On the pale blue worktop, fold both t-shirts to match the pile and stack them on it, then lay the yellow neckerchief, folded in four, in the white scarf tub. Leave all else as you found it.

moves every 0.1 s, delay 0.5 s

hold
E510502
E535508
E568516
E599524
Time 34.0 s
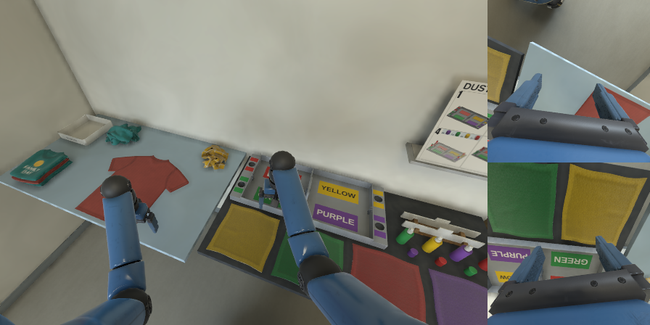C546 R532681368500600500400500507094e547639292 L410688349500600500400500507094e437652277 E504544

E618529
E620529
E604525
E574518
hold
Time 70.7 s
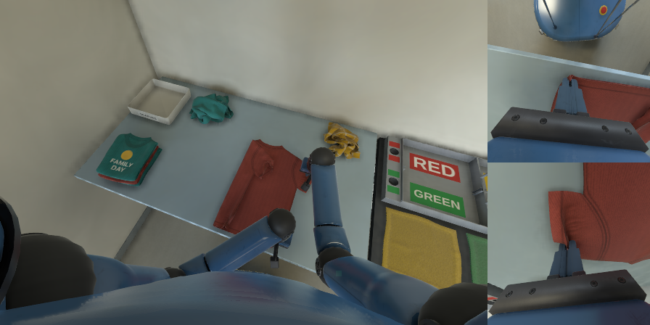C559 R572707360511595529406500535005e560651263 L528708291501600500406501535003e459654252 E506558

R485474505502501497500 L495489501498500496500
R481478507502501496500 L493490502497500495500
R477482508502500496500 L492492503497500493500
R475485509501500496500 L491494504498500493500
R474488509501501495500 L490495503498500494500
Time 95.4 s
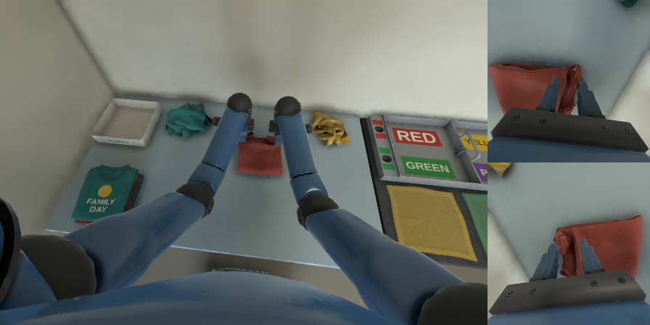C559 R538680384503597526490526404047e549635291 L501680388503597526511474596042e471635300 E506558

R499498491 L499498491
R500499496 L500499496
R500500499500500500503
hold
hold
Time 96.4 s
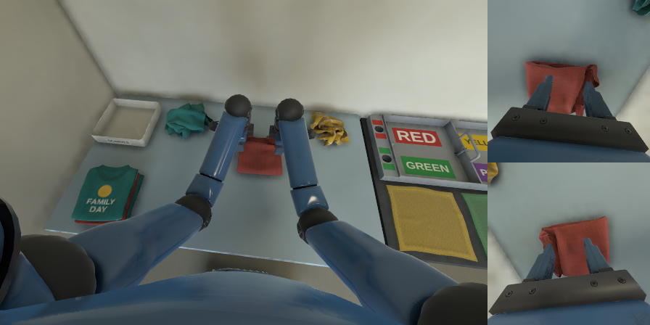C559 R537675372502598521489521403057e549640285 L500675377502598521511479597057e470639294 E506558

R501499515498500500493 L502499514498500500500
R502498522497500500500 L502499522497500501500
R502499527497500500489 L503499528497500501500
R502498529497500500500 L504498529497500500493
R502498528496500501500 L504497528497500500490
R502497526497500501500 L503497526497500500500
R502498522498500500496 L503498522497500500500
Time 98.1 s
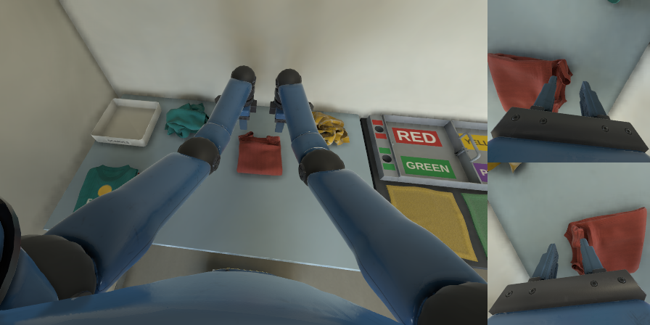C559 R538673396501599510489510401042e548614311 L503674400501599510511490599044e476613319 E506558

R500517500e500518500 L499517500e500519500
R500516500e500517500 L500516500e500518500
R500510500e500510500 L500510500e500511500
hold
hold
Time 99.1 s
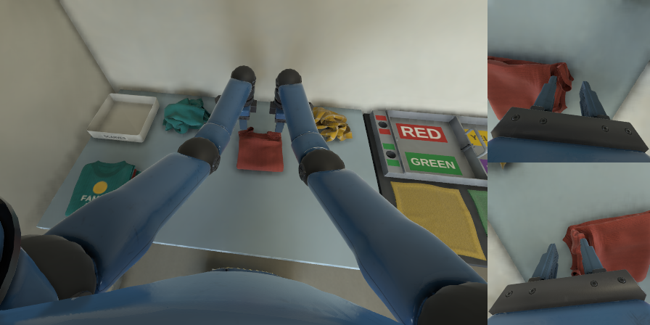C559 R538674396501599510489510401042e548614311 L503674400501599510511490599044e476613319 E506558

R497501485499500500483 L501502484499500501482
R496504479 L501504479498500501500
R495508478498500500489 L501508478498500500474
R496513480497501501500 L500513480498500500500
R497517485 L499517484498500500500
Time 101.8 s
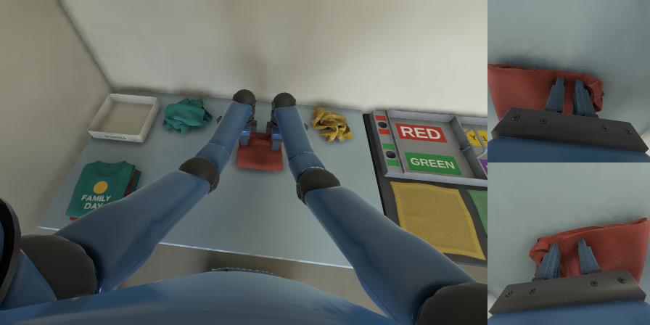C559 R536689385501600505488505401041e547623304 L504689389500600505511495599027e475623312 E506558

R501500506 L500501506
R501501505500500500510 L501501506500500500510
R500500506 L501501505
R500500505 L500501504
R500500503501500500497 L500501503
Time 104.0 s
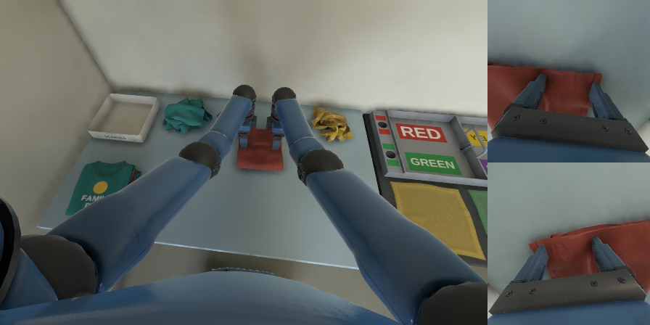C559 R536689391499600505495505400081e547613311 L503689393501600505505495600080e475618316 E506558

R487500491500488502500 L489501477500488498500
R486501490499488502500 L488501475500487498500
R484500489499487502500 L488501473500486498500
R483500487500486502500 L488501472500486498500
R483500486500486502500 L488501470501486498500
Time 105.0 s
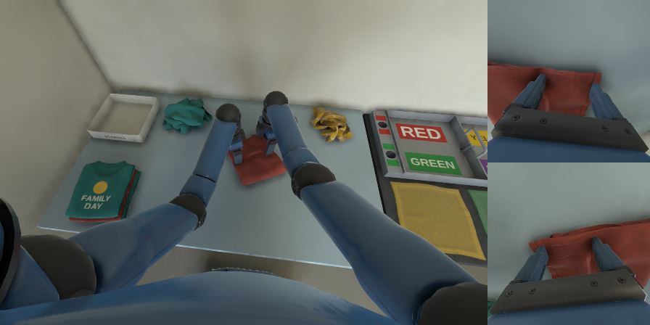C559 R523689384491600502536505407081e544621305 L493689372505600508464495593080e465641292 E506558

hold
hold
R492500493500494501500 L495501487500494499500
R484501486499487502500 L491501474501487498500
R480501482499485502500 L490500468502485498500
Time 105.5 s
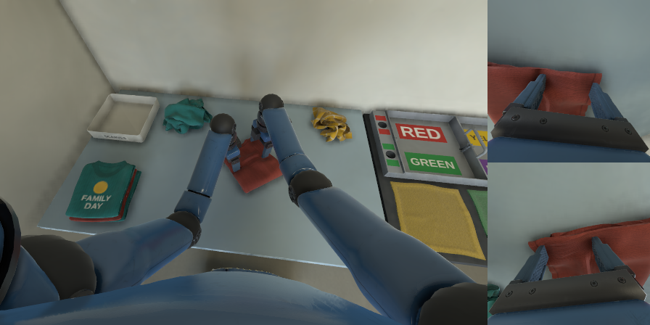C559 R519689380489599499547505412081e542624302 L490689365506599509452494587080e463646284 E506558

R479499481499485502500 L490500467502485499500
R479500481498485502500 L491501468501485499500
R479500482498485502500 L492501469501485498500
R480501482499485502500 L493501470502485498500
R481501480498486502500 L493500470502485499500
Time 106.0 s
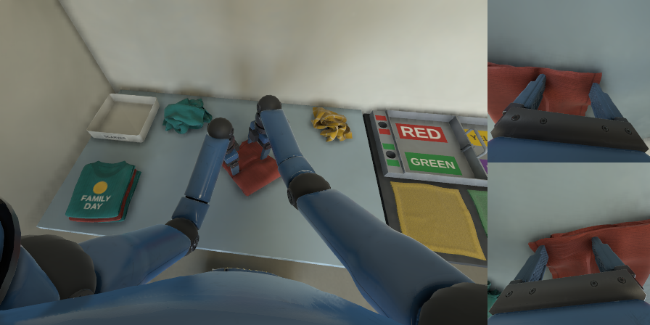C559 R515689377488599497556504417081e541625300 L488689359506599510444495582080e460648278 E506558

R481500480498486502500 L494500471502486499500
R481500481498486502500 L495500472502486499500
R482500482498487501500 L495500473501486499500
R483500482498487501500 L496500475501487499500
R484500484498488501500 L497500478502488500500
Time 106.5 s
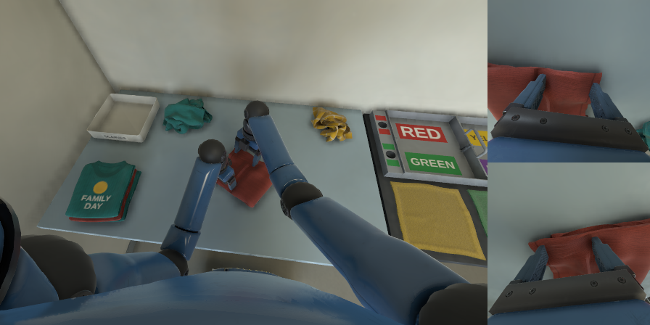C559 R503689366487599491579505439081e537629295 L483689340506599516421495561080e454654257 E506558

R486500485498488501500 L498500480502488500500
R488500489498489501500 L501500485502489499500
R491500494498490501500 L503501490501490499500
R493500497499491501497 L504501493501490500500
R494500498499491501509 L504500496501491500500
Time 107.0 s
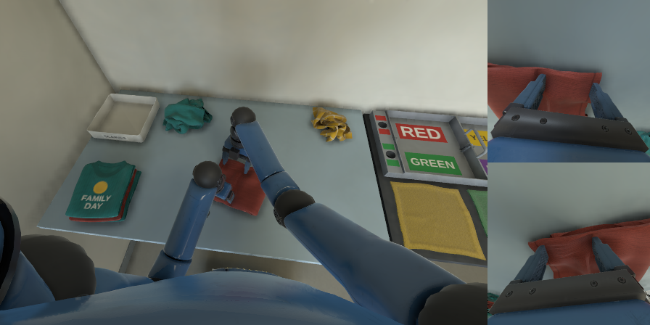C559 R493688355488598483592505461081e532631292 L481689326503598520408495538081e449655243 E506558

R495500498499492501500 L504500497501492500500
R496500498499493501500 L504500497501493500500
hold
R499500500
R500500500500500500500
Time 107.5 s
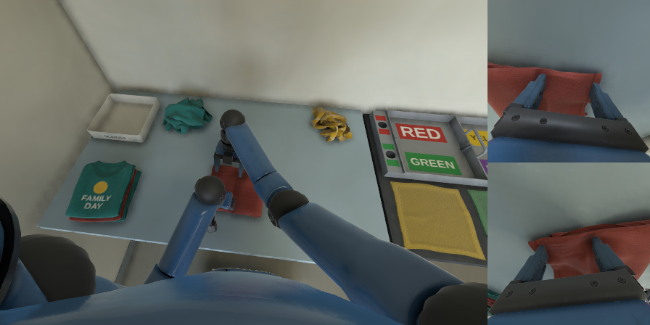C559 R488688351491597478598505480081e529629293 L482689319499597524402494518080e446654238 E506558

hold
hold
hold
R500498500 L500498499
R500492500e500491500 L500492499e499492499
R500484500e500482500 L500484500e500482499
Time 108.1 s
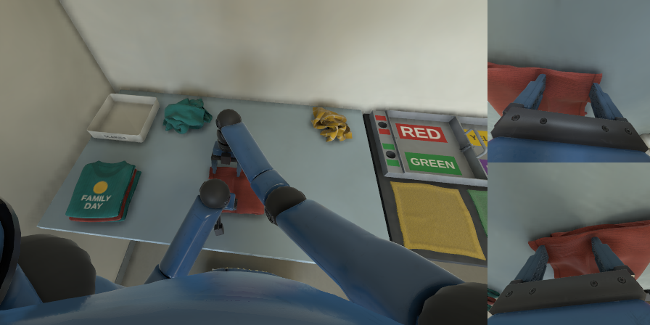C559 R487688350492597476599505488080e528627293 L483688318497597525401495511080e445654238 E506558

R499477500e500477500 L500477500e500478500
R500475499e500479500 L500475500e500479501
R500476500e500479500 L500476500e500480501
R500482500e500479501 L500482500e499480499
R500489500e500484501 L500489500e499484498
L500497500
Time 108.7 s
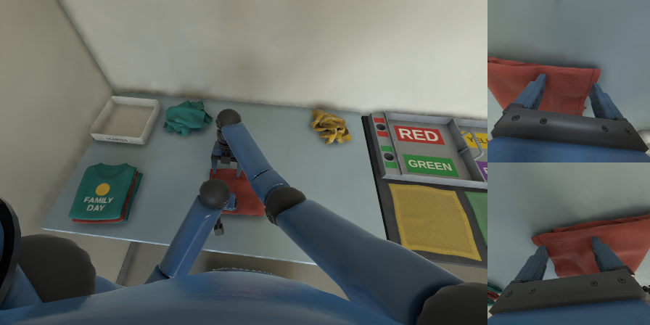C559 R487688350492597476599505488080e528627293 L483688318497597525401495511081e445654238 E506558

hold
R500500500
hold
hold
R505500499500504500500 L499499500500504500500
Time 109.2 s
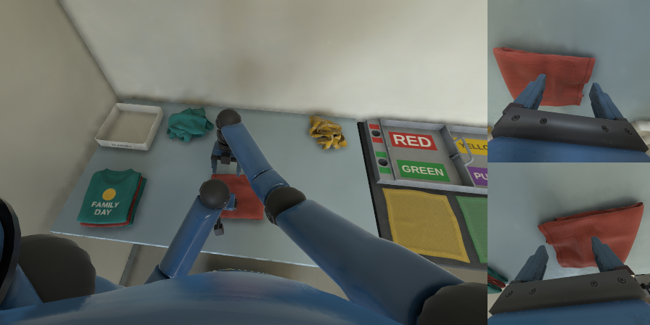C559 R487688351492597476599505488080e528627293 L483689318497597525401495511081e445654238 E506558

R509500498500509499495 L497499500499509500495
R514500497500513498500 L495500501499513500500
R516500497501516498492 L494500502498516500492
R517501496501517498500 L494500502498517500500
R517500496501517498496 L494500502498517500500
R516500495501517498500 L495500503498518500496
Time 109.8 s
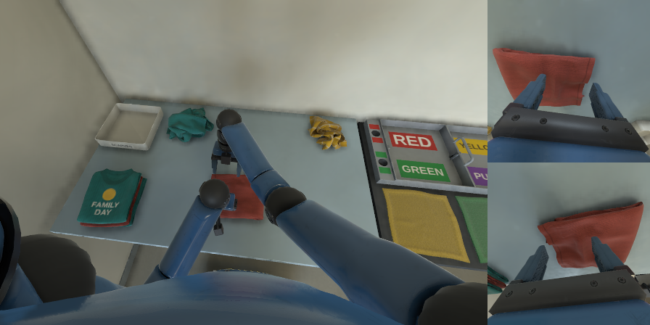C559 R488688350491597477599505484080e529629292 L483689318499597524401495515081e445654237 E506558

R515500494501517498497 L495500504498518499493
R514501495501517498500 L496500503498517499500
R514501495500517498497 L497500503498517500496
R513500494500517498500 L498500504498518500500
R512500494501518498496 L499500504499518500497
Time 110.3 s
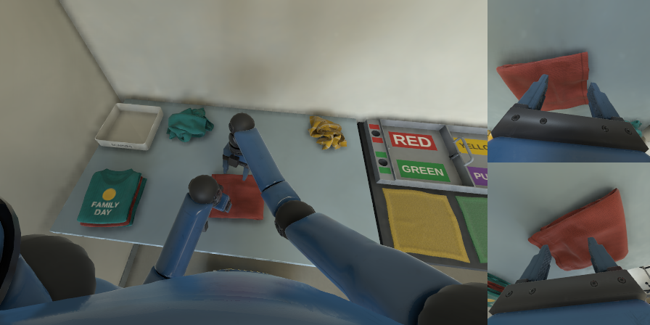C559 R496689349489598481590502457068e535636287 L480689319505598521409496542073e446654237 E506558

R511501494501518499500 L500500504499517501500
R510501492500517499500 L501500505499517501497
R510501491500517499500 L502500506499518501500
R511500491500518499494 L502500508500518501497
R511500490500518499500 L502500509500517501500
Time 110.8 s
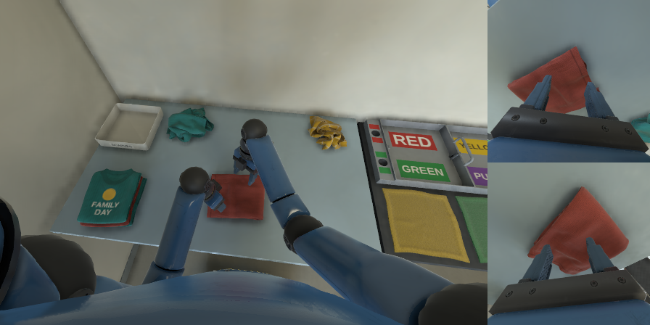C559 R504689346487598487571500430062e540642280 L478689321512598514429499570062e448655240 E506558

R510501488500517498500 L502500510500517501497
R509501488500517498500 L502500511500518501500
R508500488500517499495 L502500511500518501497
R507501487500518499500 L502501511500517502500
R506501487500518499497 L503501512500517502500
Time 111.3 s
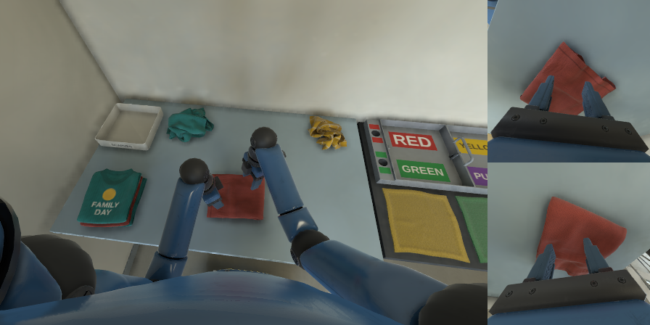C559 R510689341485599493540499408052e545647270 L478689325514599507460499592053e451655248 E506558

R505501488500517499500 L503500512500518501500
R503501488500517499497 L503500511500518501495
R501501489500517499500 L503501510500517501500
R500501490500518499500 L504501509500517501500
R499501490500518500500 L505501509500518500500
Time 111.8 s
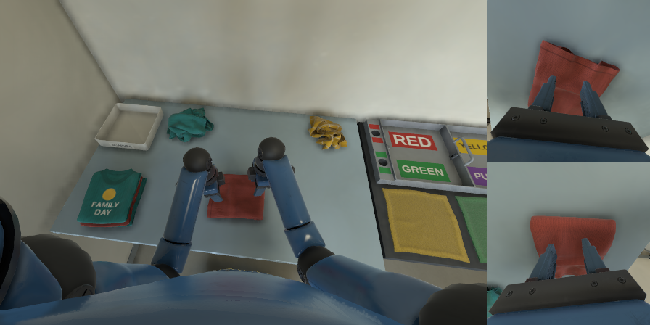C559 R515690335486599498510499401047e548650262 L479690330514599502489499599047e452654255 E506558

R499501489500517500495 L507501510500518500495
R499501490500517500500 L509501509500517500500
R498502490500518500500 L511501509500517500500
R498502490500518500500 L512502508500518500500
R498502490500517500496 L512502508500518500496
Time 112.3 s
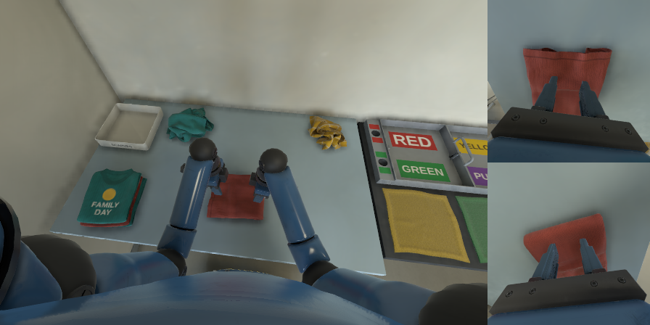C559 R516690328488599503473500404041e551653253 L482690337512599497527500596042e455653265 E506558

R498503491500517500500 L512503508500517500500
R497504492500518500500 L512504507500517500497
R495507493500518500500 L512506506501518500500
R494509494500517500496 L510509505501517500500
R494514495500515500500 L508514504500514500500
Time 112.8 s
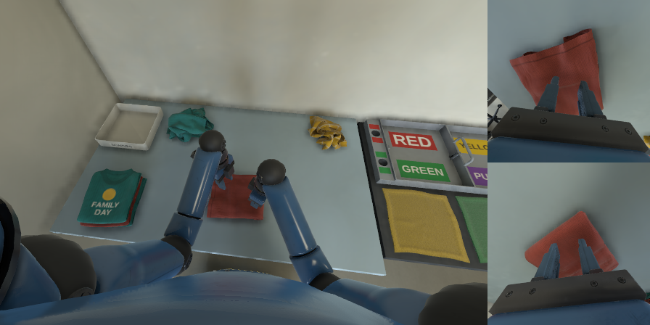C559 R515691322490599507442500418032e552654247 L487691342510599493558500581033e459651272 E506558

R495519497500511500500 L505519503500511500500
R497520498499506500500 L503519501500506500500
R499516499 L501515500500502500500
R500508500 L500508500
R500502500 L500502500500500500497
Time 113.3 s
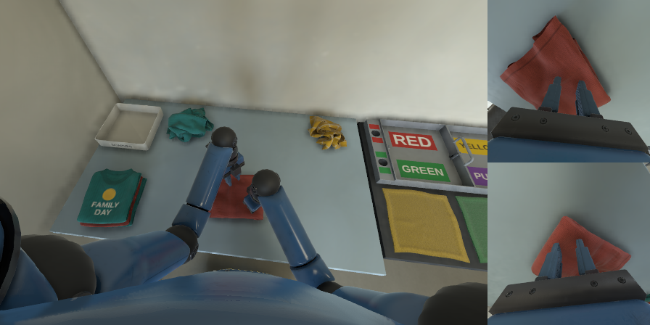C559 R513695318493599510419500442028e553654243 L493695346507599491581500558030e462649277 E506558

L500500500500500500508
hold
hold
hold
hold
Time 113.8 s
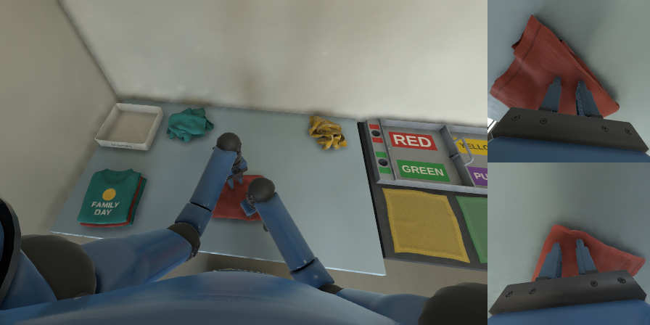C559 R512703318494599510414500449028e554654242 L495703346506599490586500551030e462649278 E506558

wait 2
R501501501500497500500 L497500499500496500500
R502501502500493500500 L495501498500493500500
R501501503500491500500 L493501497500491500500
R501500503500490500500 L492500496500490500500
R500500504500490500500 L490500495500490500500
R499500504500489500500 L489500495500489500500
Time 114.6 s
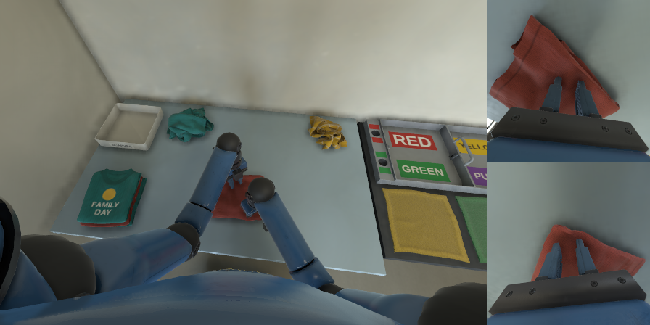C559 R512703318494599510414500449028e554654243 L495703346506599490586500551028e462649278 E506558

R498500503500487500500 L488500494500487500500
R497500503500487500500 L487500492500487500500
R496500503500487500500 L486500490500487500500
R495500502500486500500 L485500489500486500500
R494500501500485500500 L484500487500485500500
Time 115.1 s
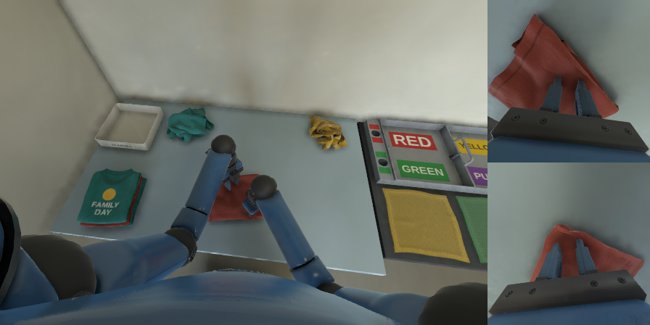C559 R512703319492599509424500435028e553654244 L491703344508599491576500565028e460650274 E506558

R493500501501484501500 L484500486500484500500
R492500500501484501500 L484500484500484500500
R492500499500484500500 L484500482500484500500
R491500498500484500500 L485500480500484500500
R489500497500484500500 L485501479500484500500
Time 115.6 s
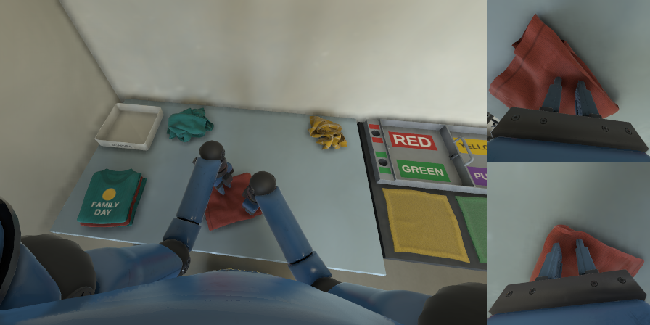C559 R510703321490599506445500416028e552654247 L482703339510599494555499584028e455653265 E506558

R488500496500484500500 L485501478499484500500
R488500495500484500500 L485500477499484500500
R488500494500484500500 L486500476500484500500
R488500493500484500500 L487500475500484501500
R487500492500484500500 L487500475500485501500
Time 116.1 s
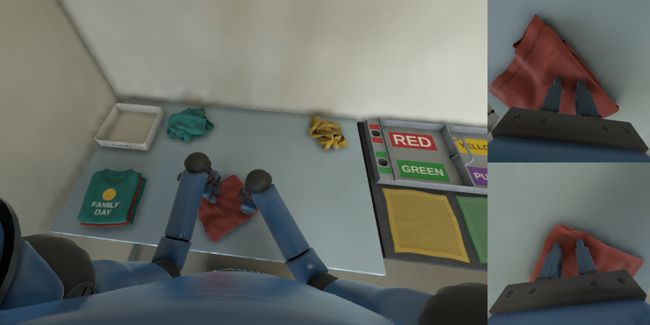C559 R505703321488599503474500403028e550653249 L474703329512599498526499597028e451655251 E506558

R487500492500485500500 L488500475500485500500
R487500493500486500500 L489501475500485500500
R487500492500486500500 L491501475500486500500
R488500492500486500500 L492500476499486500500
R488500493500486500500 L492500478499486500500
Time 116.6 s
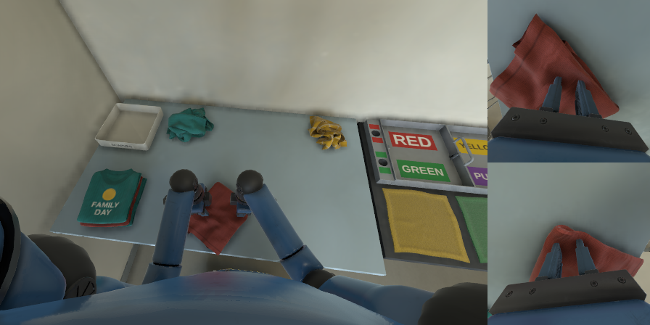C559 R499703317488599499505500400028e548653251 L466703316512599501495499600028e449654235 E506558

R489500494500487500500 L494500480500488500500
R490500494499489500500 L495500482500489500500
R491500494499491500500 L496500485500491500500
R493500494500494500500 L497500488500493500500
R495500496500497501500 L497500493
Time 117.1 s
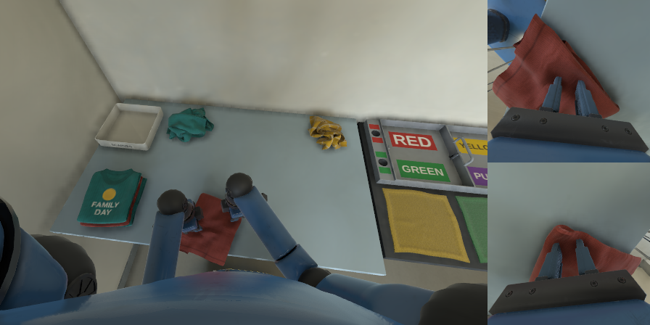C559 R492703314489599497530500405028e546653251 L461703304512599504470500595028e449651222 E506558

R498500497 L498501496
R499500499500500500500
hold
R500500500
hold
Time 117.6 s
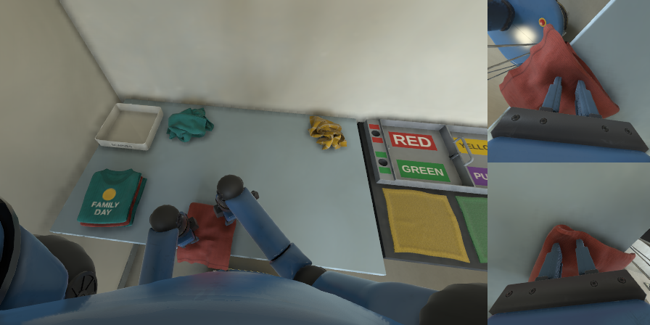C559 R487703310490599494548500412028e544652252 L458703295511599507452499588028e449648211 E506558

hold
hold
hold
hold
hold
R500491500 L500491499
